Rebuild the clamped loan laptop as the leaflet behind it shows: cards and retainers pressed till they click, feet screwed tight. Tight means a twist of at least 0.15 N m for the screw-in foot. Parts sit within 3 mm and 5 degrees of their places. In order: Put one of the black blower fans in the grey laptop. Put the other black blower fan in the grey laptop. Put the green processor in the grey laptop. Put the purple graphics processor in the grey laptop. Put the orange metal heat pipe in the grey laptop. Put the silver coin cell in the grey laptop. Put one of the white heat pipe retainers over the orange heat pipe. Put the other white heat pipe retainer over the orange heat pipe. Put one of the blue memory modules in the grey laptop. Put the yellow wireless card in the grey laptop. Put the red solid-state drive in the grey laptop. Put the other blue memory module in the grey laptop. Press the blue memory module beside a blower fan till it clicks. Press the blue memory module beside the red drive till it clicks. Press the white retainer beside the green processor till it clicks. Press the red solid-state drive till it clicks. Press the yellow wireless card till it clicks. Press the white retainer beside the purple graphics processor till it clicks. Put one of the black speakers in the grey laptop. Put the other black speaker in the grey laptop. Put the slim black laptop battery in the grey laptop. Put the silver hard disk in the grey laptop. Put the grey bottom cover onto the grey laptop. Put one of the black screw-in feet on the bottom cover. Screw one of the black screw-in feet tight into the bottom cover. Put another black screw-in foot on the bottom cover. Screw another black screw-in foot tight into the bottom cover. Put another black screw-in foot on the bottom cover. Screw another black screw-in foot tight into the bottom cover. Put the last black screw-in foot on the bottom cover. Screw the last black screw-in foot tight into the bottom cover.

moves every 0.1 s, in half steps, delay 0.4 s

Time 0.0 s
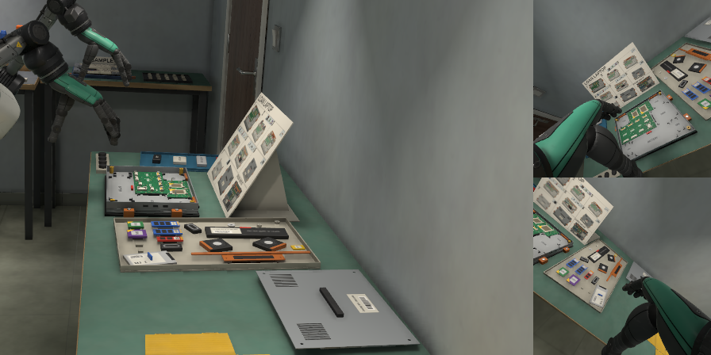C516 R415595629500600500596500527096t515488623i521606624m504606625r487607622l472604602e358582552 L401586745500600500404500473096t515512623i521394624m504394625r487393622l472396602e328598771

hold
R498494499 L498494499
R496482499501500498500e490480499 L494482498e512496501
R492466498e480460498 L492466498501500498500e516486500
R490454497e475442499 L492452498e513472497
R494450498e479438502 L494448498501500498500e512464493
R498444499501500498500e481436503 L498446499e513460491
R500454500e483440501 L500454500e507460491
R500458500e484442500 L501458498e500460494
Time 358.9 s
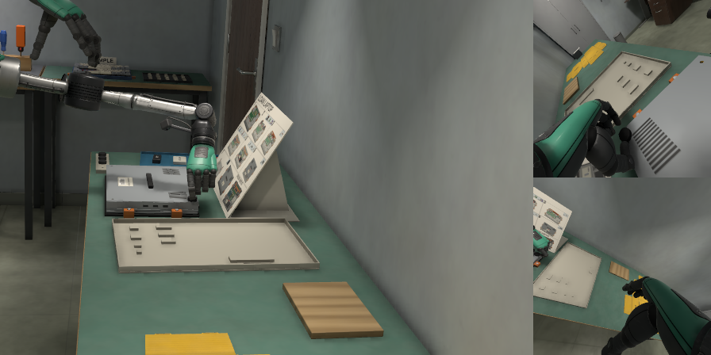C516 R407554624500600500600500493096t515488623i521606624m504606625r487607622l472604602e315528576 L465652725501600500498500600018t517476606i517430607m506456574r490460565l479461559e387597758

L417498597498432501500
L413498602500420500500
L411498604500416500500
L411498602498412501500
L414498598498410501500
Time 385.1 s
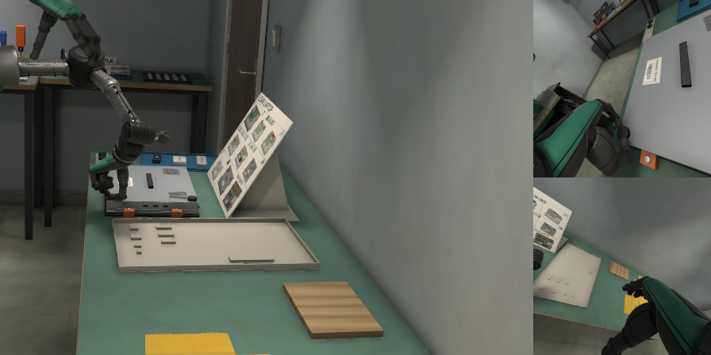C516 R407554624501600500600499493096t515488623i521606624m504606625r487607622l472604602e315528576 L415655714500600500579500438010t519471607i518436608m507455563r490458556l478458551e388580758

L504500501500394500500t499501500i499498500m500501504r500500503l501502502
L504498501500384500500m500502507r500501504l501502503e471508560
L502500501498382499500m500502507r500502507l501502506
L501498502498380499500t499500500m499500506e450498581
L501500502498380499500m499499505r500500504l500501503
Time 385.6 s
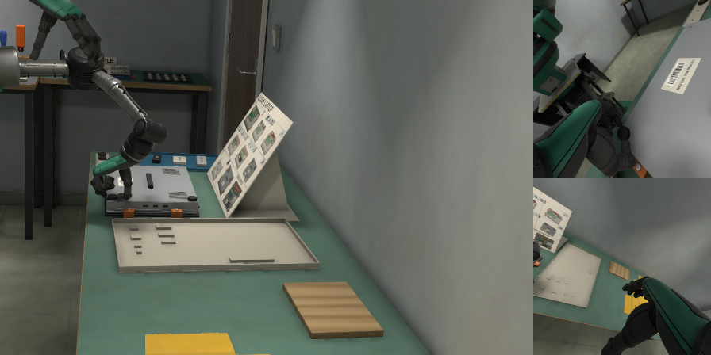C516 R407554624501600500600499494096t515488623i521606624m504606625r487607622l472604602e315528576 L415655714500600501598500482017t519475607i518432608m507455563r490458556l478458551e387581761

L503498503498380499500m500499503r500500502l500500502
L501498502498382499500r500500502e424490576
L501498504499390498500m500500501l501500502
L499498504501396498500r500500502
L498498501501408498500e448482535
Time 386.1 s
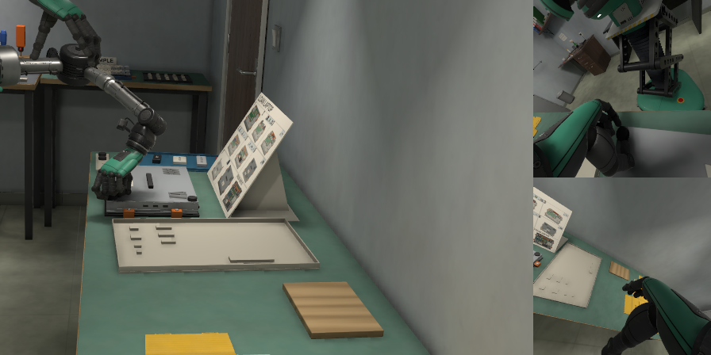C516 R407554624500600500600500494096t515488623i521606624m504606625r487607622l472604602e315528576 L416656714500600501561499580016t517475607i517432608m506457573r490459564l478461558e376582780

L498498499499420498500
L498498499498428499500e467494520
L498498499498430499500e475508516
L498500499500430500500
L498500501500430500500
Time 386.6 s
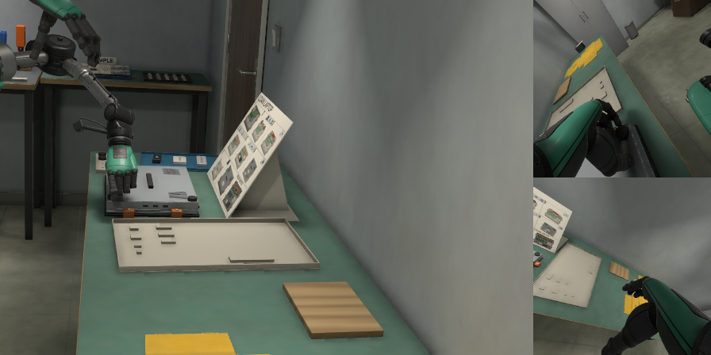C516 R407554624500600500600500493096t515488623i521606624m504606625r487607622l472604602e315528576 L416655715501600501471499596016t517475607i517432608m506457574r490459566l479461560e359579795

L499498502500428500500
L500498500500418500500
L500498500501406498500
L500500500501394498500
L498500499502386501500e587502433
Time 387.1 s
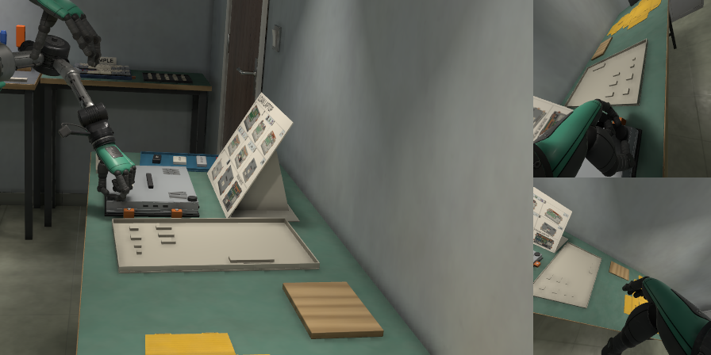C516 R407554624501600500600499494096t515488623i521606624m504606625r487607622l472604602e315528576 L415655715500600501419500558016t517475607i517432608m506457574r490459566l479461560e354580798

L499500498502382501500
L499500498502380501500e586514410
L496500499502392501500t500495500i501506500
L497498497504416501500
L496500499501448502500i501506500
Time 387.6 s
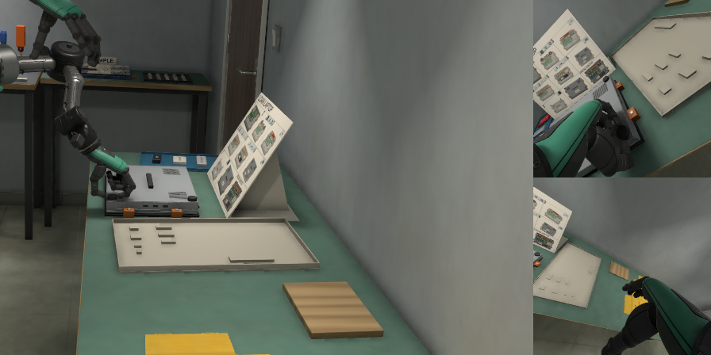C516 R407554624501600500600499493096t515488623i521606624m504606625r487607622l472604602e315528576 L415655715500600499402500480016t517475607i517432608m506457574r490459566l479461560e367582790

L498502499t500499500i500501499
L498502499501508502500t500499498i500505497m500500499r500500499l500500499e500492500
L498502499502532501500t501495497i501508496m500500497r500500497l500500497
L500500500500560500500t501491496i502512495l501500497
L502500501500588500500i502511495m500500497r500500497e455478562
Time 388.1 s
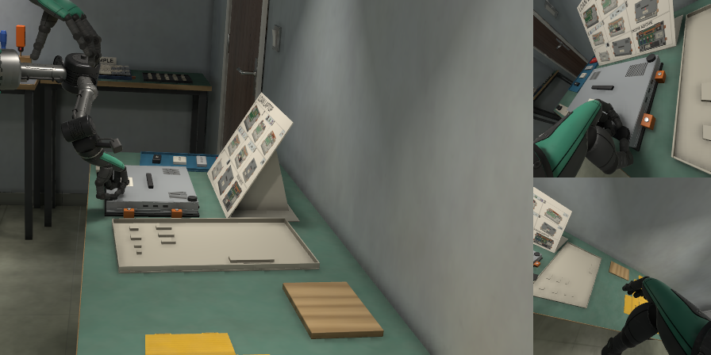C516 R407554624500600500600500494096t515488623i521606624m504606625r487607622l472604602e315528576 L415655715501600500451501413010t517471607i518436609m506457574r490459566l479461560e381587773

L502500501500606500500t501490497i502512495m500500497r500500497l501499497
L502500501500610500500t501490496m500500497
L500500500500610500500m500500497r500500497l500500498e417488572
L501502498500612500500m500500497r500499497l500500498
L501502498500604500500
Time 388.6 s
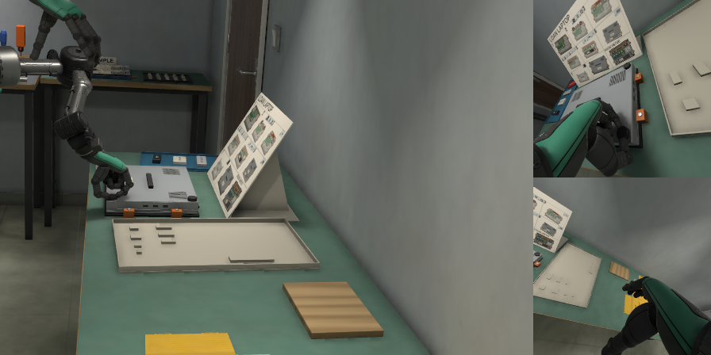C516 R407554624500600500600500494096t515488623i521606624m504606625r487607622l472604602e315528576 L415655715501600501420501440010t517471606i518436608m506457571r490459563l479461557e376584780

L499502498498590499500i502513494m500500497r500499497l500499498e458492524
L499502498498580501500
L499502498498574501500
L499502498500570500500m500499498r500499499l500499499
L499502498500568500500
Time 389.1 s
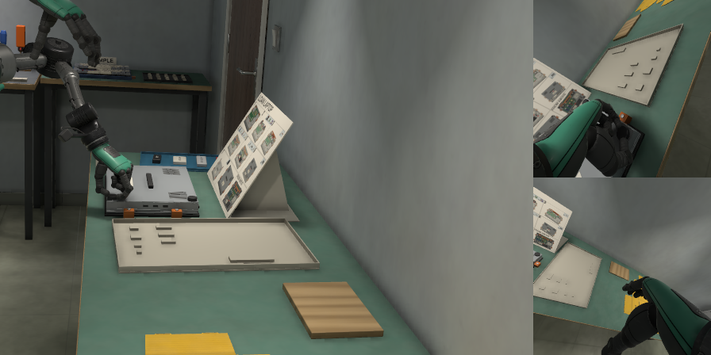C516 R407554624501600500600499494096t515488623i521606624m504606625r487607622l472604602e316528576 L416655715501600501409500542009t517470606i518436608m506456566r490459559l479460553e357581797

L499502498500568500500
L499502498500574500500
L499502498499580502500
L497502497499590502500
L497502497499602502500
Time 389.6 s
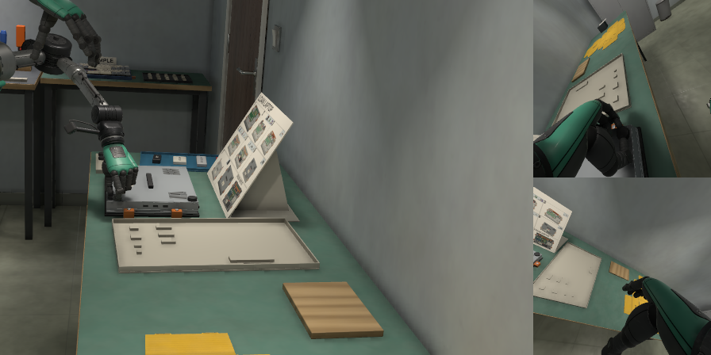C516 R407554624501600500600499493096t515488623i521606624m504606625r487607622l472604602e315528576 L416655715501600501455499589010t517470606i517436608m506456563r490458557l478459551e355579797

L497502497499608502500e569512440
L495502496499610502500
L495502496499612502500e565504425
L494502498499612502500
L494502498502612501500e551498423
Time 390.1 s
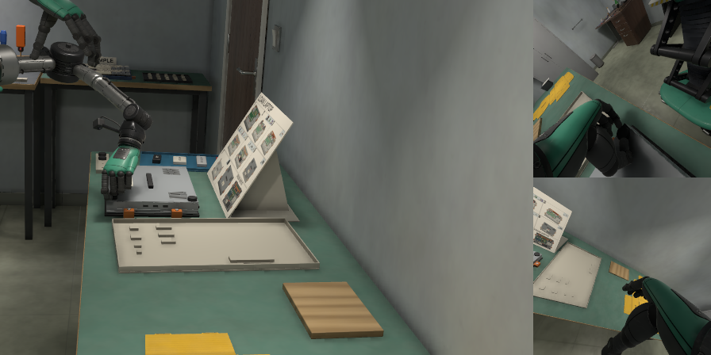C516 R407554624501600500600499493096t515488623i521606624m504606625r487607622l472604602e315528576 L416655714501600501535499594010t517470606i517436608m506455563r490458557l478459551e366583790

L494502498502612501500
L494502500502610501500e532490436
L496502501502610501500
L496500501504598501500
L498500501504574501500e510488474
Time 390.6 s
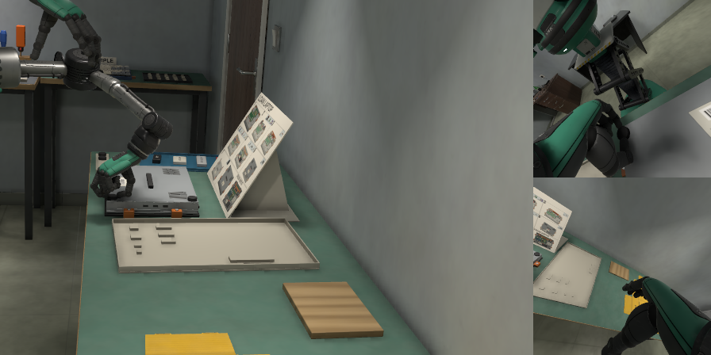C516 R407554624501600500600499493096t515488623i521606624m504606625r487607622l472604602e315528576 L416655714501600499596499529010t518471606i518437608m506455563r490458557l478459551e382584771

L498502501502546501500
L498500501502520501500
hold
hold
Lt499491496i502512494
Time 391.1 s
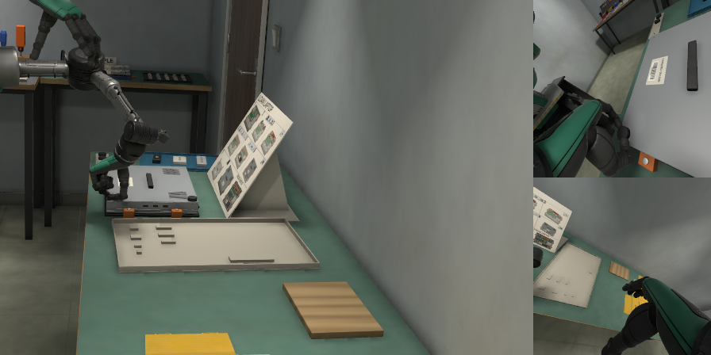C516 R407554624501600500600499494096t515488623i521606624m504606625r487607622l472604602e315528576 L415655714500600500580500440010t519471606i518437608m506455563r490458557l478459551e387581759

L500500500500498500500t499495498i501506497
L500500500500496500500t500501500i500501500
L500500500500492500500i500499500
L500500500500488500500t500502500i500498500
L500500500500470500500t500503500i500497500
L500500500500448500500t500504501i500496500
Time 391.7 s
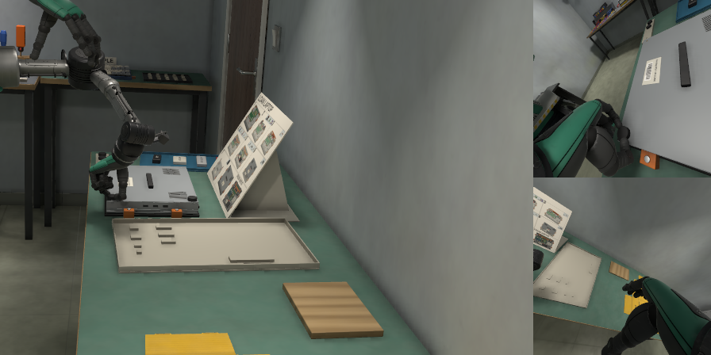C516 R407554624501600500600499493096t515488623i521606624m504606625r487607622l472604602e315528576 L415655714500600500578500437010t518471607i518436609m506455563r490458557l478459551e388581758

L502500501500418500500t500504500e490510526
L502500501500394500500t499501500m500501505r500501504l500501503
L504500499500384500500t499499499i500499499m500500506e471506558
L504500501498382499500m500500506l501503504
L501498502498380499500m500500506r500502504l501501504e451500580
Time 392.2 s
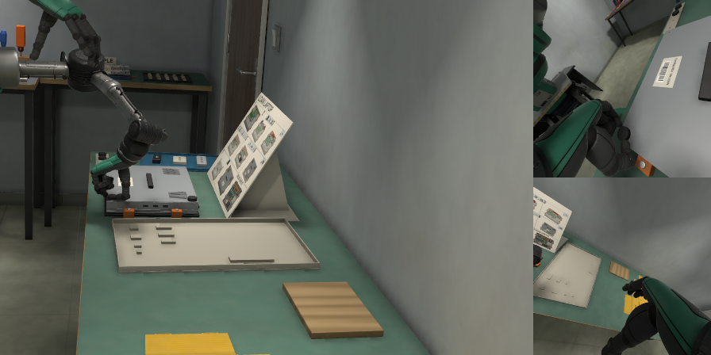C516 R407554624501600500600499493096t515488623i521606624m504606625r487607622l472604602e315528576 L415655714500600500593500464016t518475607i517432609m506455563r490458557l478459551e387582760

L501498502498380499500m500501505l501500504
L501498502500380500500r500501503
L501500502500382500500m500500502r500500502l500500502e424490576
L501498504499388498500i500501500r500500502
L499498502499394498500
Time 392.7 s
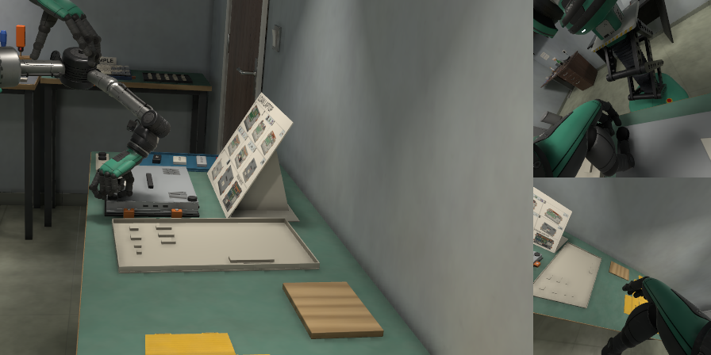C516 R407554624501600500600499493096t515488623i521606624m504606625r487607622l472604602e315528576 L416656714500600501576499564017t518475606i517431608m506456571r490460562l479461557e379584776

L498498501499406498500r500499501e446484537
L498498499499420498500
L498498499498428499500
L498498499500430500500
L498498501500430500500
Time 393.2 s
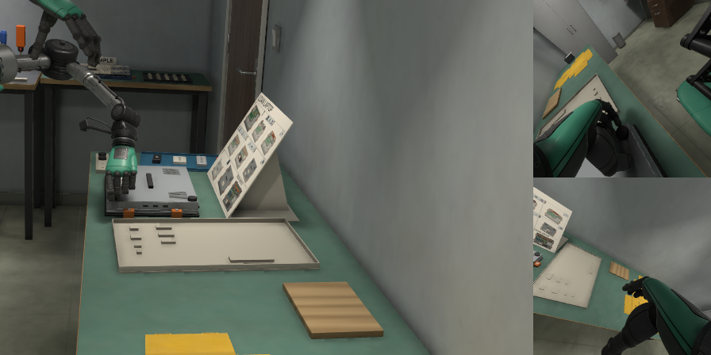C516 R407554624500600500600500494096t515488623i521606624m504606625r487607622l472604602e315528576 L416656715500600501484499599016t518475606i517432608m506457574r490460565l479461559e361582794

L498498501500430500500
L499500502500428500500
L500500500501416498500
L500500500501404498500
L500498500501392498500
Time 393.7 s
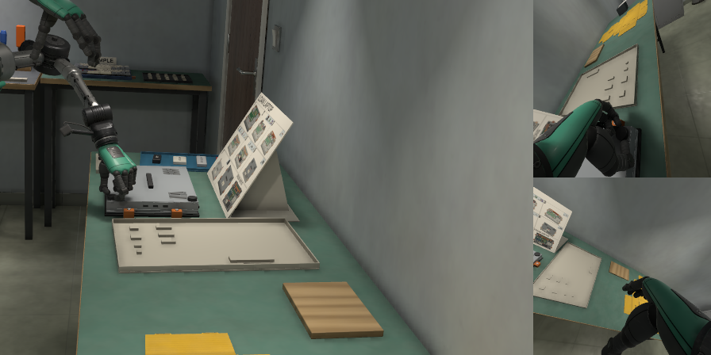C516 R407554624501600500600499494096t515488623i521606624m504606625r487607622l472604602e315528576 L415655715500600501426500568016t518475606i517432608m506456574r490460566l479461559e354580798

L498498499500384500500e588502429
L499500498502382501500
L499500498502382501500
L497500497502396501500t500494500i500505500e563522422
L496500499501418502500t500490500
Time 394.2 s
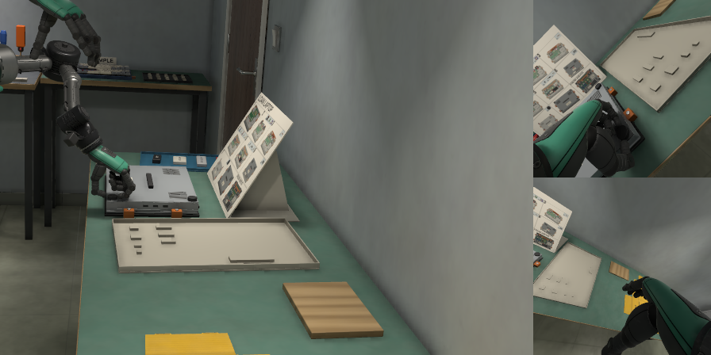C516 R407554624501600500600499493096t515488623i521606624m504606625r487607622l472604602e315528576 L415655715501600500401501489016t518475606i517432608m506456574r490460566l479461559e362583793

L496500499501450502500i500505500
Lt500503500i500501500
L499502502502512501500t501499498i501505497m500500499r500500499l500500499
L499502502502536501500t501495496i502510495m500500497r500500497l501500497
L500502500499562502500t501491496i502510495e475480539
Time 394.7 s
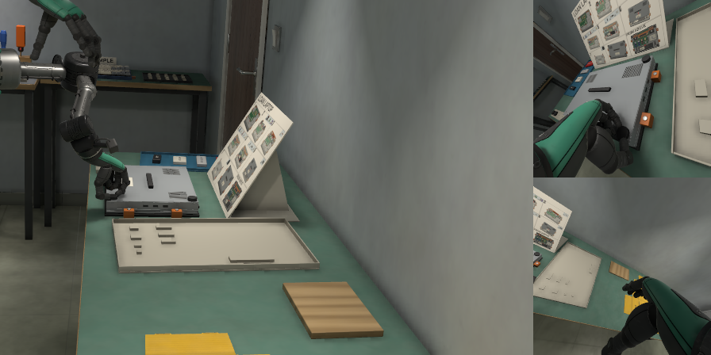C516 R407554624500600500600500493096t515488623i521606624m504606625r487607622l472604602e316528576 L415655715501600500447500415010t517470607i517435608m506457574r490460566l479461559e380587774

L502500501499588502500m500500497r500500497
L502500501500606500500t501490497i502511496m500500497r499500497l500500498e435478575
L502500501500610500500t501490496m500500497l500500498
L502500499500610500500m500500497r500500497l500499498
L501502498498610499500e419496560
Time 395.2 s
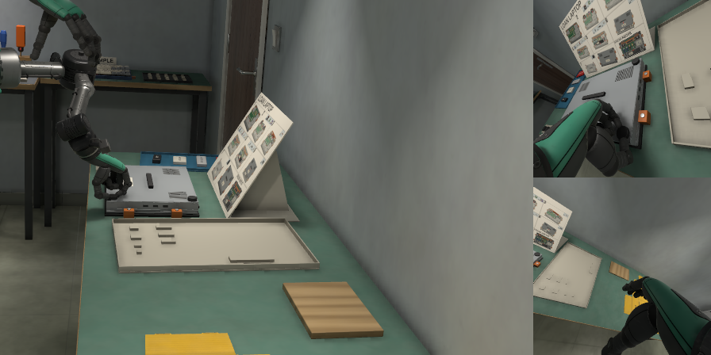C516 R407554624501600500600500494096t515488623i521606624m504606625r487607622l472604602e316528576 L415655715500600500425501434010t518471606i518436607m506456571r491460563l479461557e378585777

L499502498498602499500m500500497r500499497l500499498
L499502498500590500500e462482523
L499502498500582500500m500500497r500499498l500499498
L499502498498576501500
L499502498499572502500
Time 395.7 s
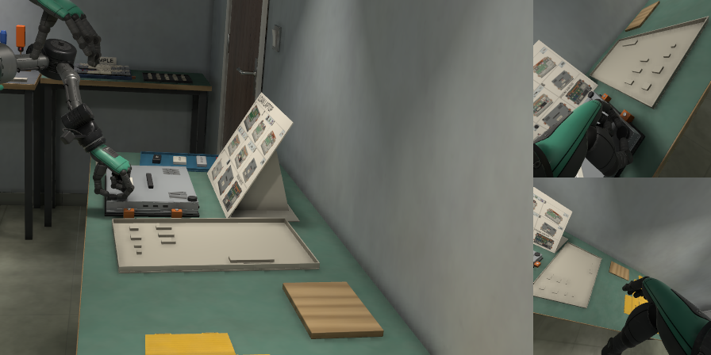C516 R407554624501600500600499493096t515488623i521606624m504606625r487607622l472604602e315528576 L416655715500600501402500519009t517470606i518436608m506456567r490460560l479460554e359582795

L499502498500568500500m500499499r499499499l500499499e512508493
L499502498500572500500
L499502498499578502500
L497502495499582502500
L497502495500592500500
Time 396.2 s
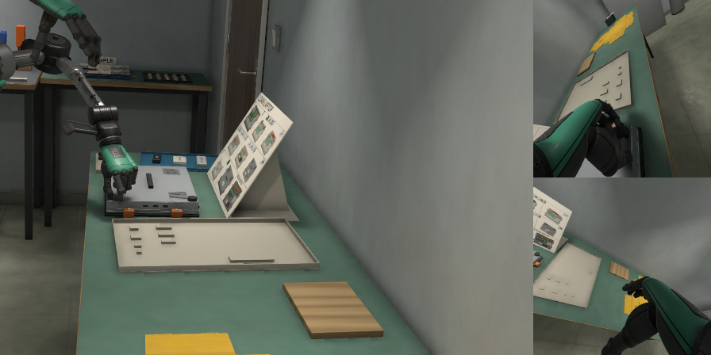C516 R407554624501600500600499493096t515488623i521606624m504606625r487607622l472604602e315528576 L416655715501600501447500585009t517470606i518436608m506456564r490459557l478459552e354579798

L497502495500604500500e564510449
L495502496500612500500
L495500496501612502500e573506425
L495502496501612502500
L494502498502612501500e558500421
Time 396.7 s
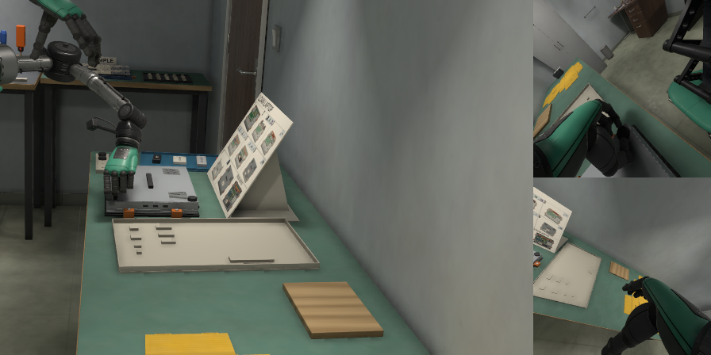C516 R407554624501600500600499493096t515488623i521606624m504606625r487607622l472604602e315528576 L416655714501600500520500598010t518470606i518436608m506455563r490458556l478458551e363583792

L494502498502612501500
L494502500502612501500e538492430
L494502500502612501500
L494502500502608499500e522486450
L496500501502590499500
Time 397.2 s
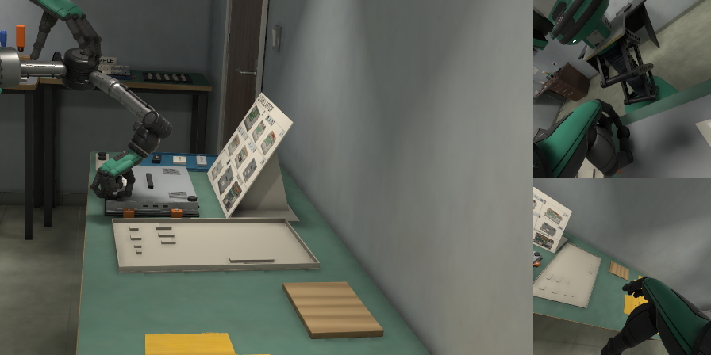C516 R407554624501600500600499493096t515488623i521606624m504606625r487607622l472604602e315528576 L416655714501600499594500534010t518470606i518436608m506455563r490458556l478458551e380584774

L498500501502568501500
L498500501502538501500
L498500501502514499500
hold
hold
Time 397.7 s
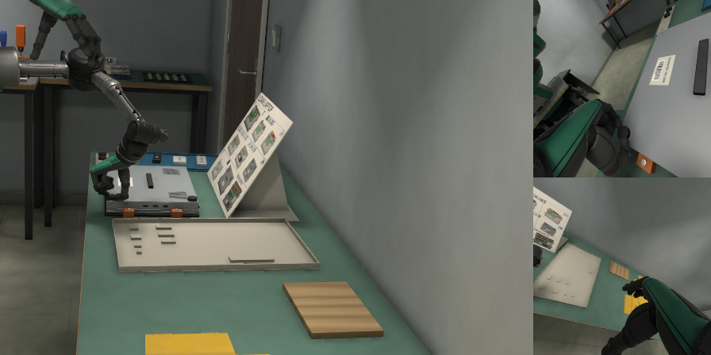C516 R407554624500600500600500494096t515488623i521606624m504606625r487607622l472604602e316528576 L415655714500600499584500446010t519471606i518436608m506455563r490458556l478458551e387582760

Lt499494497i501506497
L500502500502496501500t500499500i500501500
L500502500502492501500t500501500i500499500
L499502502502488499500t500502500i500498500
L499502502502470499500t500503500i500498500
L500500500500448500500t500503500i500497500e494504513
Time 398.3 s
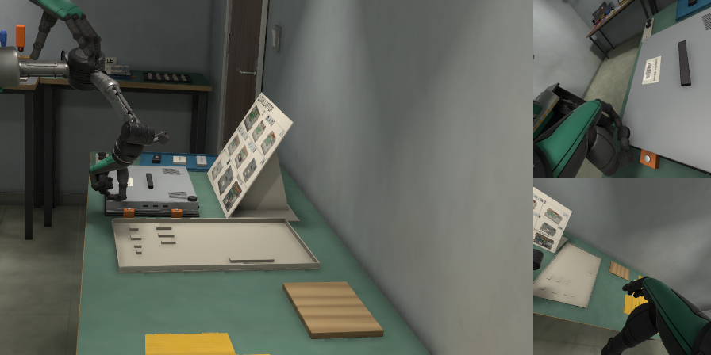C516 R407554624501600500600500493096t515488623i521606624m504606625r487607622l472604602e315528576 L415655714500600499578500437010t519471606i518436608m506455563r490458556l478458551e388581759

L502500501500418500500t500504500
L504500501501394498500e481510545
L504500501500382500500t499500500i500499500m500501505r500502503l500500502
L504498501500380500500m500502507r500502506l501502505e461504572
L503498503500380500500t498499500m500501507r500500505l500501503
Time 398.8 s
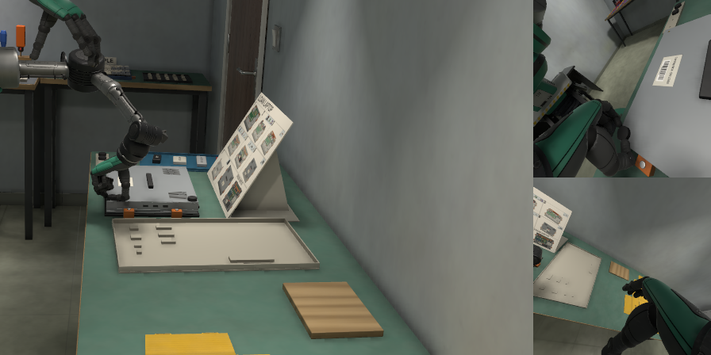C516 R407554624501600500600499493096t515488623i521606624m504606625r487607622l472604602e315528576 L415656714500600500593500463015t519474606i518433608m506455563r490458556l478458551e387583760

L501498502498380499500m500500506r500500503l501502505e439496585
L501498502498380499500r500500502
L501498504501382498500i499500500r500500502
L501498504501388498500r500500502l500500502e426486564
L501500502499394498500r500500502
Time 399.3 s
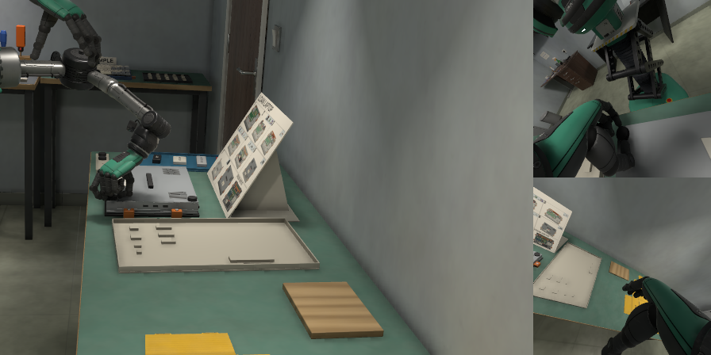C516 R407554624501600500600500494096t515488623i521606624m504606625r487607622l472604602e315528576 L416656714500600501576500565016t518475606i518432608m506457570r490459561l478459555e379584776

L499498502499406498500
L498498501498420499500m500500501r500500501
L498498499498428499500r500500501
L498500499500430500500
L498500499500430500500
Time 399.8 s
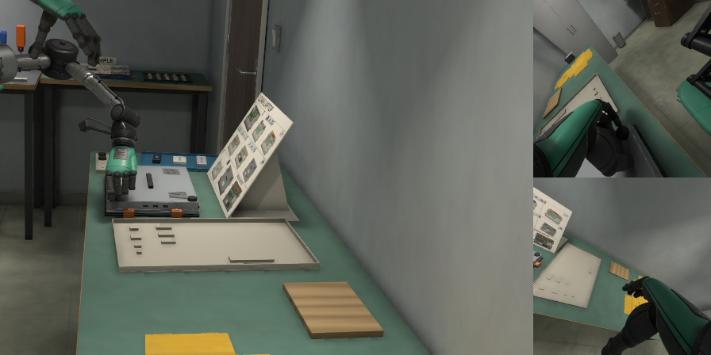C516 R407554624501600500600499493096t515488623i521606624m504606625r487607622l472604602e315528576 L416656715500600501484499599016t517475606i517432608m506457573r490460565l478461559e361582794

L498500501500430500500
L499500502500428500500
L499500502501416498500
L500500500501404498500e550504470
L500500500500394500500i500499500
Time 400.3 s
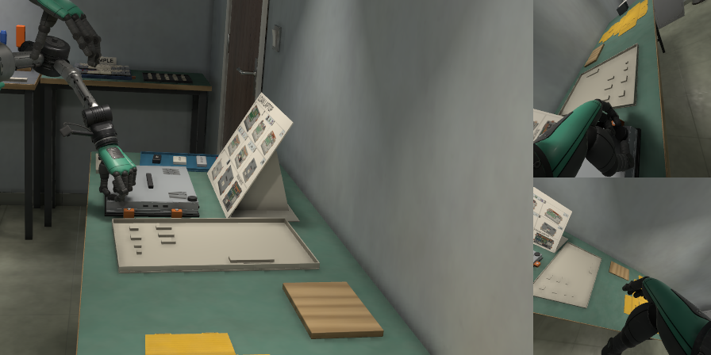C516 R407554624501600500600500493096t515488623i521606624m504606625r487607622l472604602e315528576 L415656715500600501426500568016t517475606i517432608m506457574r490460566l478461559e354581798

L500498500502386501500
L498500499502380501500e592510416
L497500497502380501500
L497498497504396501500t501494500i501506500
L497500497503420503500t501491500i501508500e542520439
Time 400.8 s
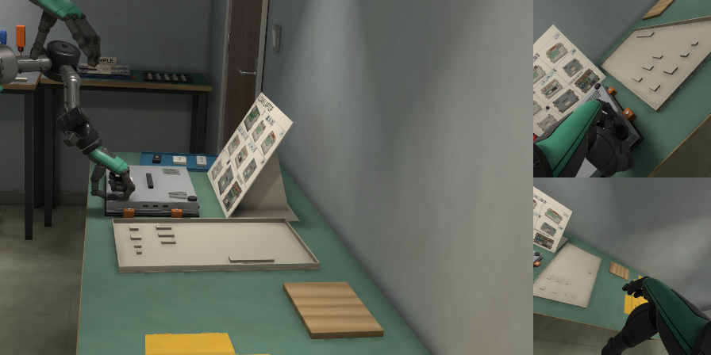C516 R407554624501600500600499493096t515488623i521606624m504606625r487607622l472604602e315528576 L415656715501600499401501489016t517475606i517431608m506457574r490460566l478461559e362583793

L498500499501450502500t501494498i501505498m500500499r500500499l501500499
Lt501489495i502511494m500500497r500500497l501500498
L498502499500512500500t502481490i503517489l501500497
L500500500500536500500t502480490i504518489m500500497r500500497
L501500502500564500500t502479489i504521488m500500497r500500497l501500498e474478540
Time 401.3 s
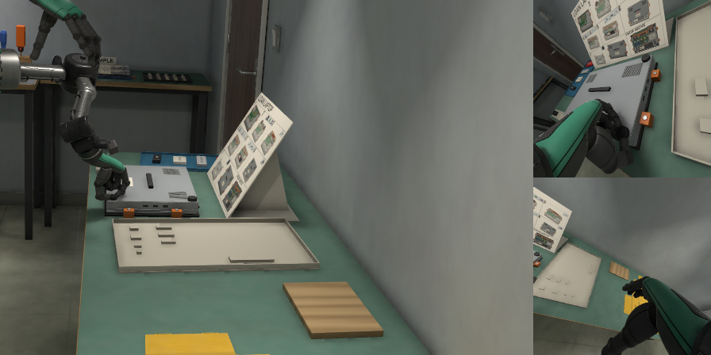C516 R407554624501600500600499493096t515488623i521606624m504606625r487607622l472604602e315528576 L415655715501600500447501415010t517470607i518435608m506457574r490460566l478461559e380588774

L503500503500592500500m500500497l500500498
L504502501500608500500m500500497r500500497l500500498
L504502501500612500500m500500497l500500498e420486579
L502502499500614500500t503479488m500500497r500499497l500499498
L503502497500614500500
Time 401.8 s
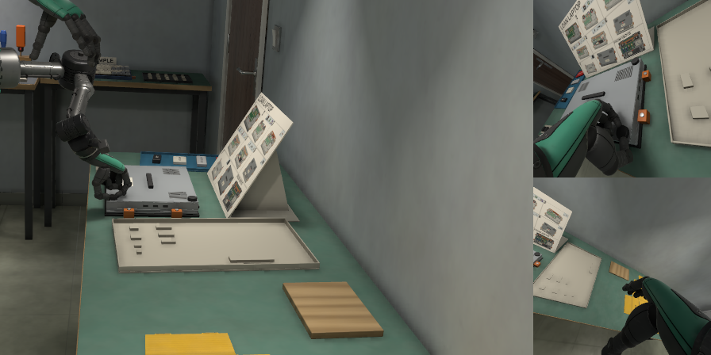C516 R406554624501600500600499494096t515488623i521606624m504606625r487607622l472604602e315528576 L415655715501600500424501435009t518469606i518435608m506457569r490460561l479460556e378586777

L501502496500604500500m500499497r500499498l500499498e441486539
L501502496498588499500
L499502496498578501500
L499502496498574501500t504478488m500499499r500499499l500499499e501486498
L499502496500570500500
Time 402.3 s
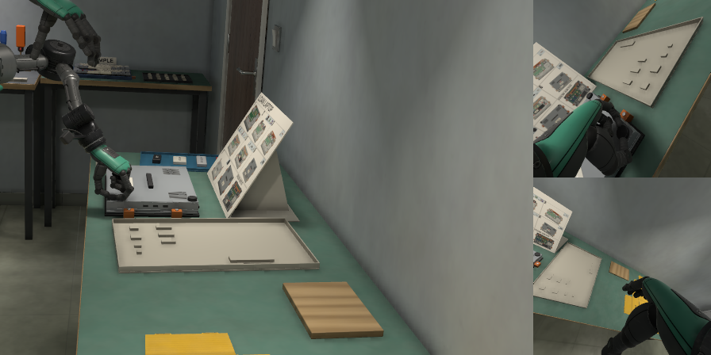C516 R406554624501600500600499494096t515488623i521606624m504606625r487607622l472604602e315528576 L416656716500600501402500522009t516469606i520435608m506457565r490459558l478460553e358583796

L499502496500568500500e515508492
L499502496500572500500i502521487r499499499e522528488
L498502493499580502500e530540483
L498502493499588502500
L496502493499600502500
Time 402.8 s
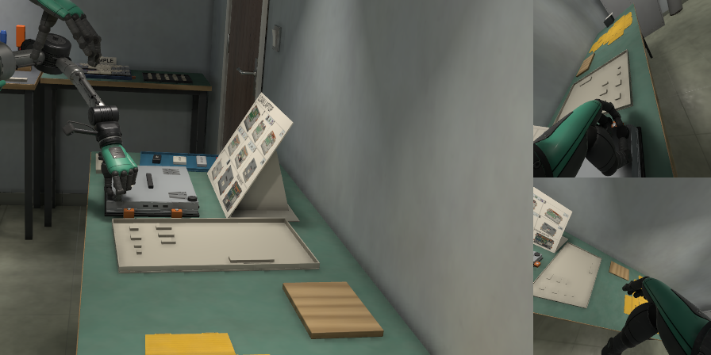C516 R407554624501600500600499493096t515488623i521606624m504606625r487607622l472604602e315528576 L416656715501600501448500585009t517469606i520435608m506455563r490458556l478458551e355579798

L496502493499608502500
L493502494499612502500
L493502494499614502500e571510424
L491502495501598504500e559502429
L492502498501574502500e540500447
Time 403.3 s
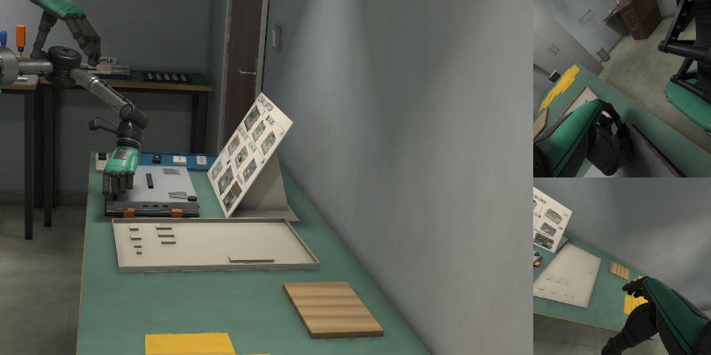C516 R407554624501600500600499493096t515488623i521606624m504606625r487607622l472604602e315528576 L416656715502600501525499597010t518469607i519435608m506455563r489457556l478458551e364586792

L492502498501542502500
L494502500501518502500
hold
hold
L494502500501524502500
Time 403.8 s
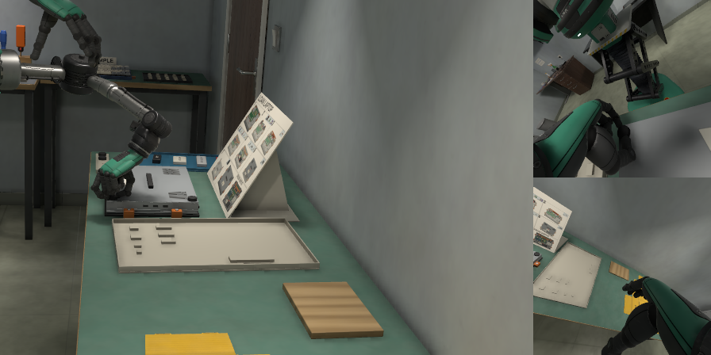C516 R407554624500600500600500493096t515488623i521606624m504606625r487607622l472604602e315528576 L416656714501600499588499547010t523470607i518436608m506455563r489457556l478458551e379588776

L492502500501548502500
L491502502502576501500e528496454
L491502502502594501500e527492449
L494502500501584502500e523492455
L494502498501564502500t495478486r500499500
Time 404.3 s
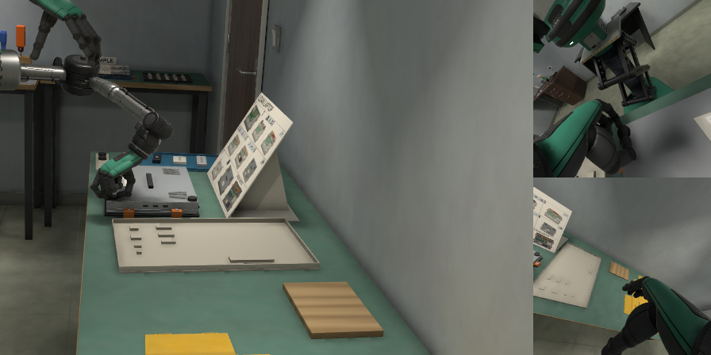C516 R407554624500600500600500493096t515488623i521606624m504606625r487607622l472604602e315528576 L416656713501600499594499534010t523470607i518436608m506455563r489457556l478458551e381588773

L496502499501536502500
L497502497
L497502497502504501500t492479487
hold
Lt497484491i503516491
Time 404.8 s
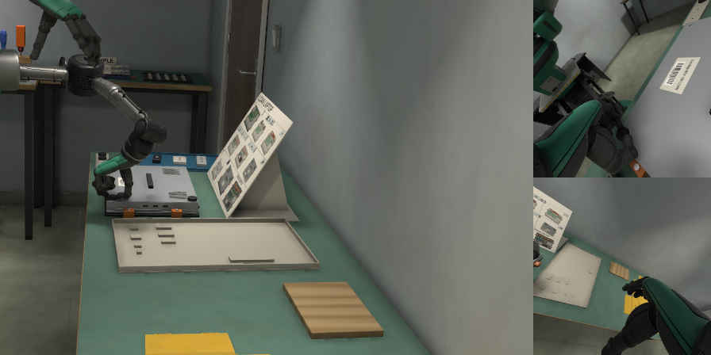C516 R407554624500600500600500494096t515488623i521606624m504606625r487607622l472604602e316528576 L415656714500600500595499470009t526469607i518436608m506455563r490457556l478458551e386587763

Lt497494497i501506497
Lt500501500i499500500
Lt499502500i499498500
Lt499503500i499497500
Lt499503501i499497500
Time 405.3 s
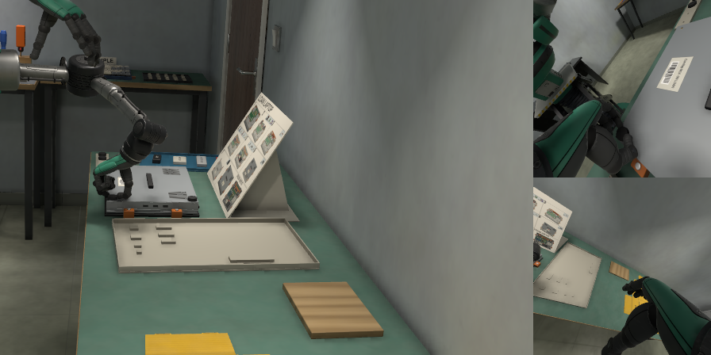C516 R407554624501600500600499493096t515488623i521606624m504606625r487607622l472604602e315528576 L415655714500600500595500467008t527468607i520436608m506455563r490457556l478458551e386586762

Lt498506501i499495500m500501502r500501501l500501501
Lt495507501i499496500m500501505r500500503
Lt491507501m500500506r500501505l501502505
Lt490504499m500500506r501503505l501501503
Lt492502499m500500506r500502506l501501506
